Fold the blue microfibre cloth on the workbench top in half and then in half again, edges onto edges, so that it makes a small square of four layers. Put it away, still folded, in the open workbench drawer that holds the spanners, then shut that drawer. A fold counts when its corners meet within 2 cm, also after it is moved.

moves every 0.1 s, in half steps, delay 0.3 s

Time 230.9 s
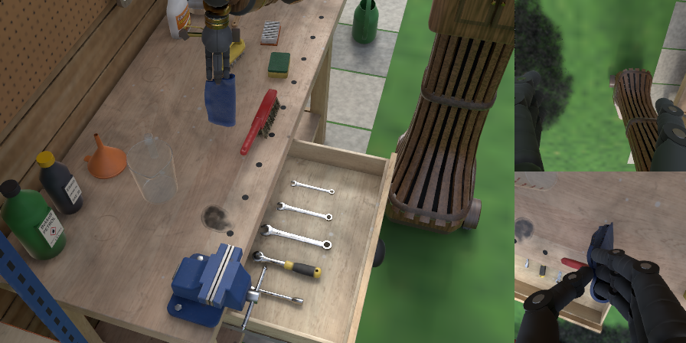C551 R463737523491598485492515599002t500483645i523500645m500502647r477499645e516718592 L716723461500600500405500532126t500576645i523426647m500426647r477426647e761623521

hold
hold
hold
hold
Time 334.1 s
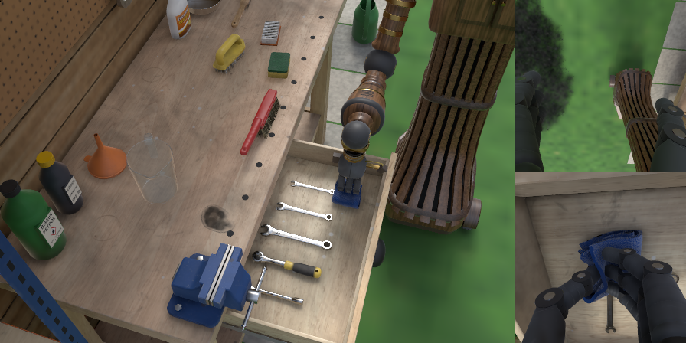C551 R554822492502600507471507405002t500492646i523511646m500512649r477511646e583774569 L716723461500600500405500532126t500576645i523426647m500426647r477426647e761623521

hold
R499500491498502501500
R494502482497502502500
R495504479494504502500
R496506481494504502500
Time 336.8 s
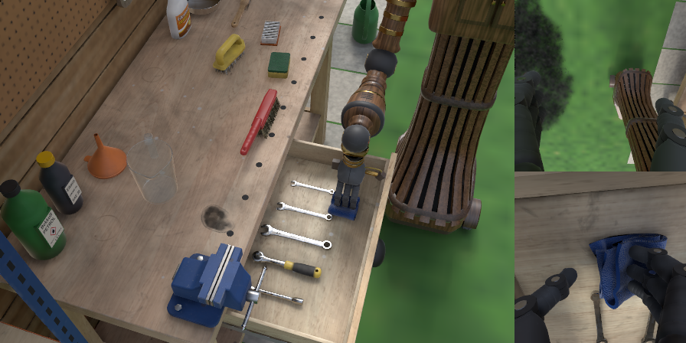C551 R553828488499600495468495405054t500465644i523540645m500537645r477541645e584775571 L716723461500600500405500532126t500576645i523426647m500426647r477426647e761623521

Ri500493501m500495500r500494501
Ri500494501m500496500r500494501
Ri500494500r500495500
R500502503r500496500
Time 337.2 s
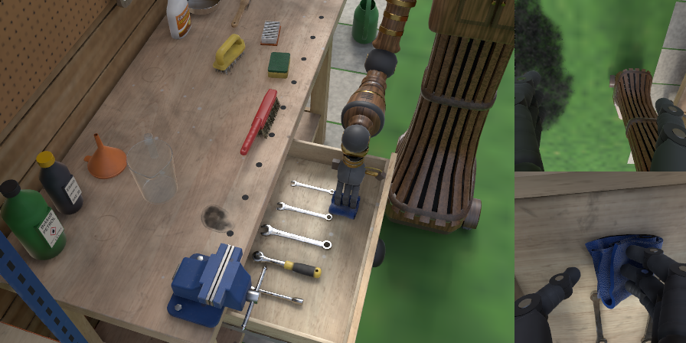C551 R553828488499600495468495405045t500468645i523536646m500531647r477536646e584775571 L716723461500600500405500532126t500576645i523426647m500426647r477426647e761623521

R501502504498500501500r500497500
R502500506i500497500m500500499r500497500
R503500508498500501500i500498500m500501499
R502500506m500502500
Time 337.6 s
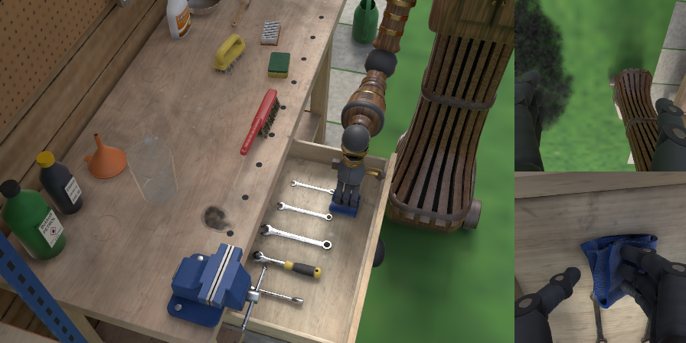C551 R553828488499600495468495405042t500468645i523531647m500528647r477531647e584775571 L716723461500600500405500532126t500576645i523426647m500426647r477426647e761623521

R502502506498500501500m500503500
R502500506
R503500508497500500500m500503500
R501498509i500501500
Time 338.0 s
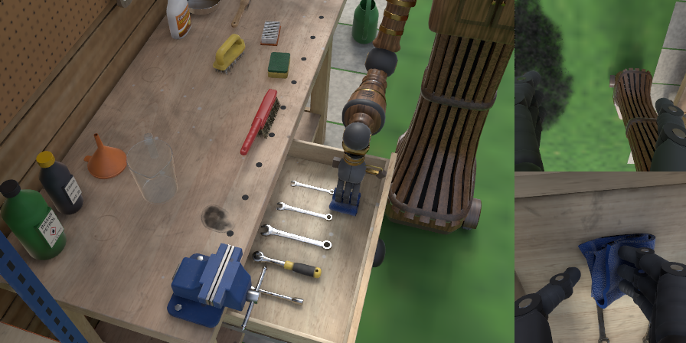C551 R554828489498600494468493405042t500468645i523529647m500527646r477529647e584776573 L716723461500600500405500532126t500576645i523426647m500426647r477426647e761623521

R501498509r500500499
R502494506498500501500
R502492506
R501488504498500501500r500501500
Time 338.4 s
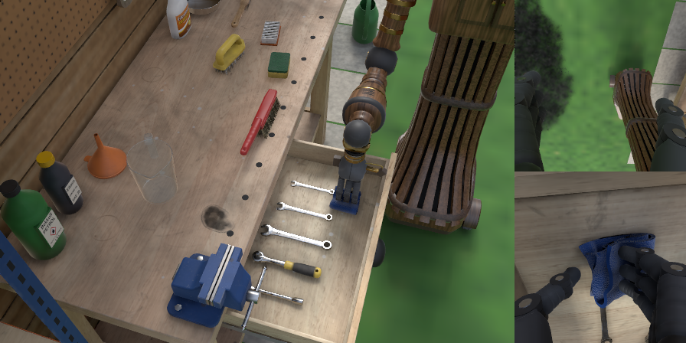C551 R554828490497600492468491406045t500468645i523529647m500530646r477529647e585777575 L716723461500600500405500532126t500576645i523426647m500426647r477426647e761623521

R500486503m500500501
R501484502497500500500
R501482502m500499500
R501482502498500501500
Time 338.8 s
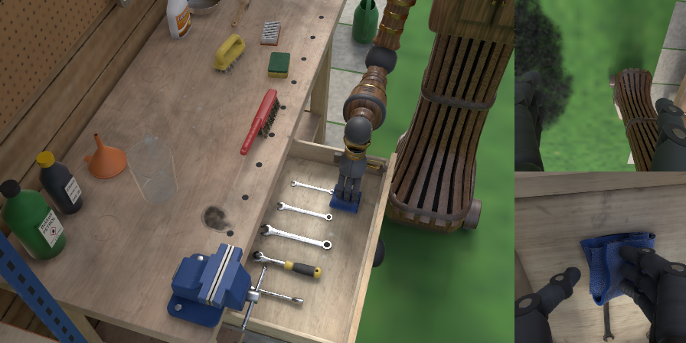C551 R554827492497600491468490406045t500468645i523530647m500531646r477529646e585777577 L716723461500600500405500532126t500576645i523426647m500426647r477426647e761623521

R500486500498500501500
R500492500
hold
hold
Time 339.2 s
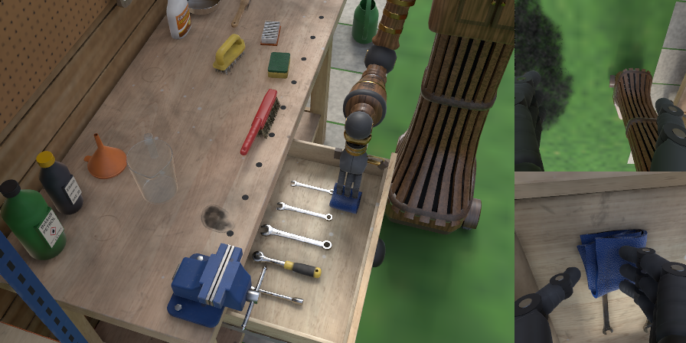C551 R555823492496599489469489406045t500468645i523530647m500530647r477530646e585777578 L716723461500600500405500532126t500576645i523426647m500426647r477426647e761623521

R497502500503500498500
R494504499506500498500
R492504499509500499500
R493506497510500497500
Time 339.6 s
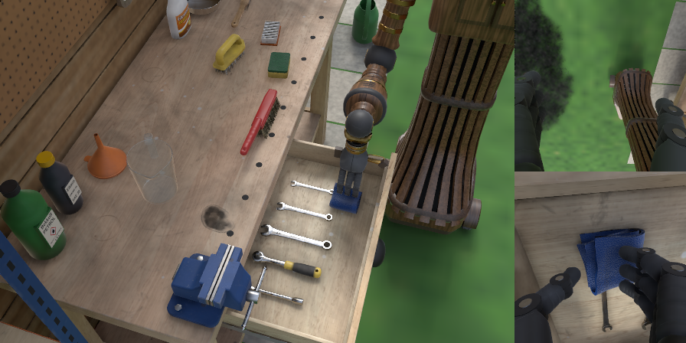C551 R555822492496599489469488406045t500468645i523530647m500530647r477530646e585777578 L716723461500600500405500532126t500576645i523426647m500426647r477426647e761623521

R493506497509500496500
R493506497509500496500
R493510500508500497500
R496514501506500498500
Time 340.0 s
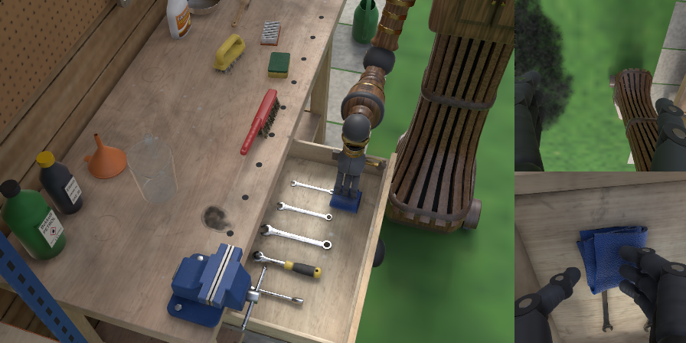C551 R553823492498600495468495405045t500468645i523530647m500530647r477530646e583776575 L716723461500600500405500532126t500576645i523426647m500426647r477426647e761623521

R497516500504500499500
R499518498504500499500
R500512500
hold
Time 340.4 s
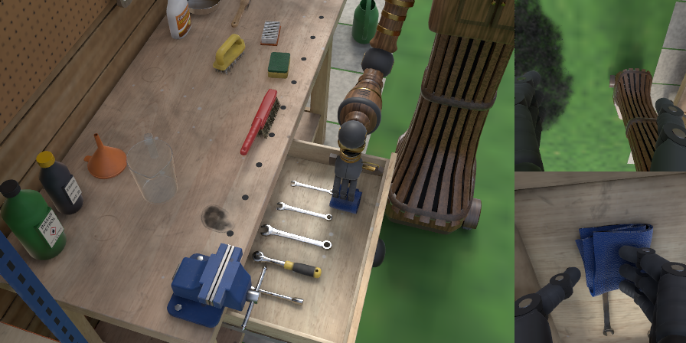C551 R552825492500600500468500405045t500468645i523530647m500530647r477530646e581775571 L716723461500600500405500532126t500576645i523426647m500426647r477426647e761623521

Rr500501501
Rm500501500
Rt500509500i500491500m500491500r500490500
Rt500514500i500489500m500490500r500489500
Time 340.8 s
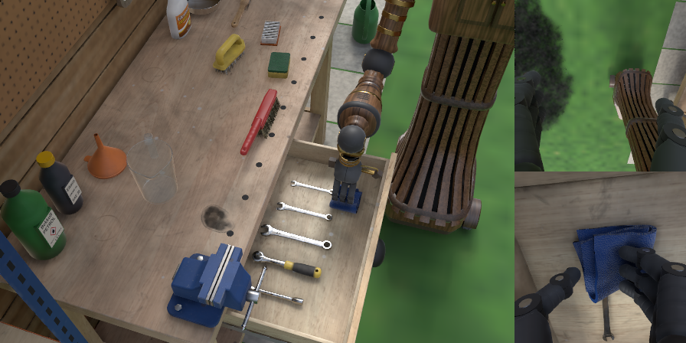C551 R552828491501600503468503405044t500468645i523530647m500530646r477530646e581774570 L716723461500600500405500532126t500576645i523426647m500426647r477426647e761623521

Ri500489500m500490500r500489500
Rt500509500i500492500m500492500r500492500
hold
Rr500497500
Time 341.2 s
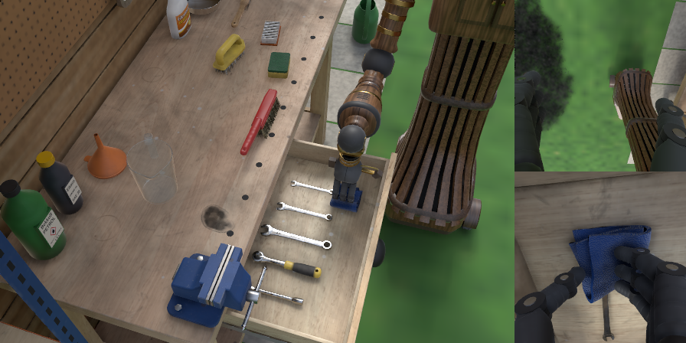C551 R552828491501600503468503405030t500476645i523523647m500523646r477522647e581774570 L716723461500600500405500532126t500576645i523426647m500426647r477426647e761623521

hold
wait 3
R500494500
R500486500
R498482501
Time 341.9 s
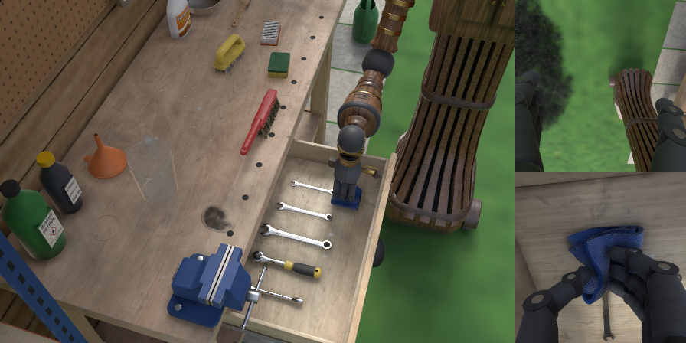C551 R552828491501600503468503405019t500481645i523517647m500518647r477517647e581774570 L716723461500600500405500532126t500576645i523426647m500426647r477426647e761623521

R498484501
R500490500
hold
hold
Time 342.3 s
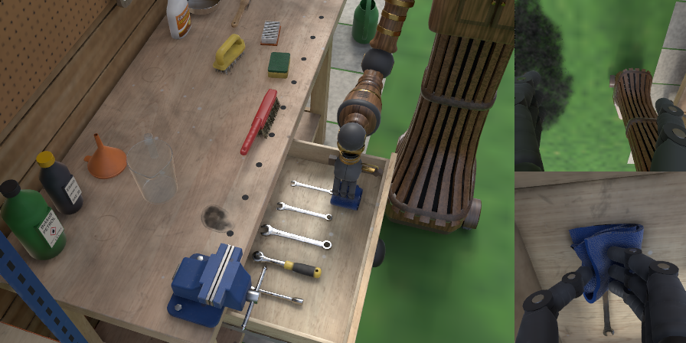C551 R551826491501600503468503405018t500482645i523517647m500517647r477516647e581774570 L716723461500600500405500532126t500576645i523426647m500426647r477426647e761623521

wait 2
R501500502t500505500i500495500m500496500r500496500
R501502502m500495500r500495500
Rt500505500i500494500m500495500r500495500
Rt500505500i500494500m500495500r500495500
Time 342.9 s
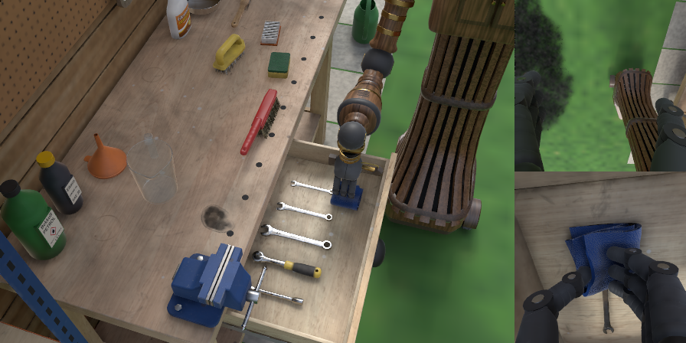C551 R551825491501600503468503405017t500482645i523517647m500517647r477516647e581774570 L716723461500600500405500532126t500576645i523426647m500426647r477426647e761623521

Rt500505500i500494500m500495500r500495500
Rt500505500i500494500m500495500r500495500
Rt500505500i500494500m500495500r500494500
Rt500506500i500494500m500494500r500494500
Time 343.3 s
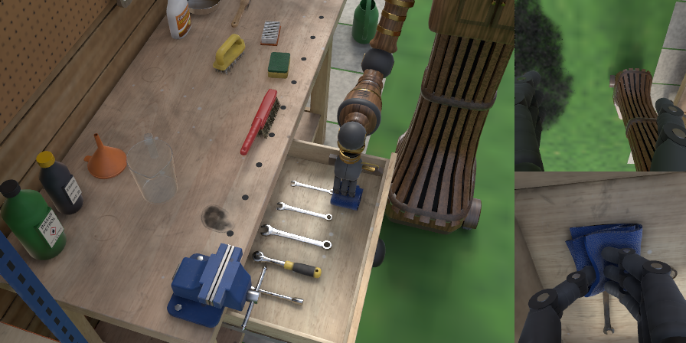C551 R552825492501600503468503405007t500487645i523511647m500512647r477511647e581774570 L716723461500600500405500532126t500576645i523426647m500426647r477426647e761623521

Rt500507499i500494499m500493499r500494499
Rt500504499i500498500m500497499r500497500
Rt500507497i500497499m500494498r500498499
Rt500511495i500496498m500491496r500497498
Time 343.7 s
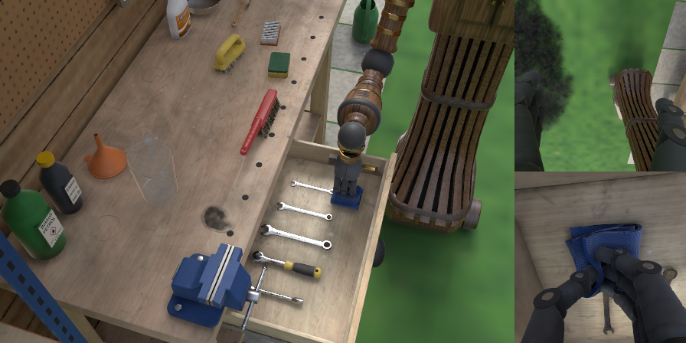C551 R552825492501600503468503405002t500490646i523504647m500509648r477505647e581774570 L716723461500600500405500532126t500576645i523426647m500426647r477426647e761623521

hold
Rm500491497
hold
Ri500502500r500502500
hold
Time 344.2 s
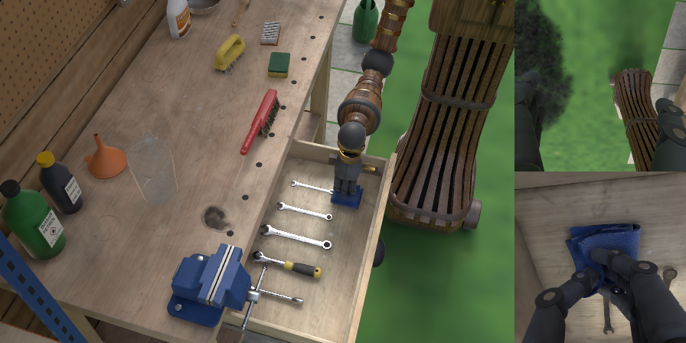C551 R552825492501600503468503405001t500491646i523499645m500510648r477500645e581774570 L716723461500600500405500532126t500576645i523426647m500426647r477426647e761623521

hold
Ri500502500r500502500
Ri500502500r500502500
hold
Ri500502500r500502500
Ri500502500r500503501
hold
Ri500502500r500503501
Ri500502500r500503500
Ri500503500
Rr500503501
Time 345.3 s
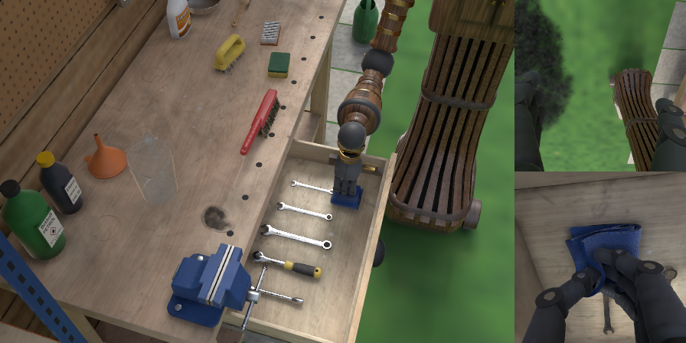C551 R552825492501600503468503405001t500492646i523503645m500510648r477506646e581774570 L716723461500600500405500532126t500576645i523426647m500426647r477426647e761623521

Ri500503501r500504501
R500498503500498500500i500504501
R500498507500496500500
R500500510500494500500i500503501
R500500510500494500500i500503501
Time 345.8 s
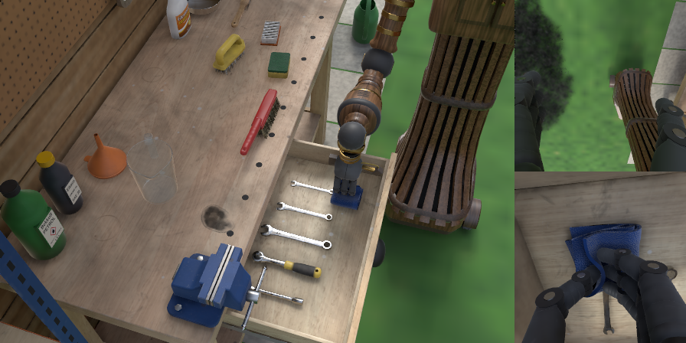C551 R552825492501600503468503405001t500492646i523506645m500510648r477510646e581774570 L716723461500600500405500532126t500576645i523426647m500426647r477426647e761623521

R500498510500494500500
R500498510500496500500
R500498510500496500500
R500498510500494500500
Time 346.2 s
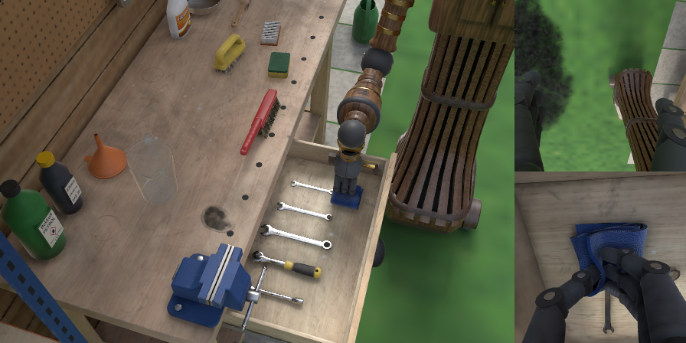C551 R552825493501600503472503404001t500492646i523509646m500510649r477511647e581775572 L716723461500600500405500532126t500576645i523426647m500426647r477426647e761623521

R500500510500494500500
R501500509500496500500
hold
hold
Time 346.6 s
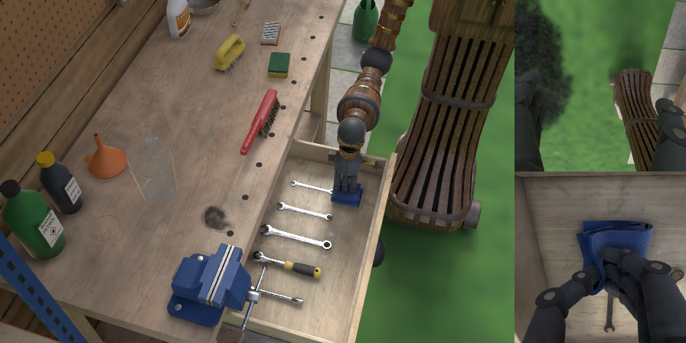C551 R552824495501600503476503403001t500492646i523511647m500510649r477511647e581775574 L716723461500600500405500532126t500576645i523426647m500426647r477426647e761623521

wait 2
R500506503
R501512504
R501514504500502500500
R502512503
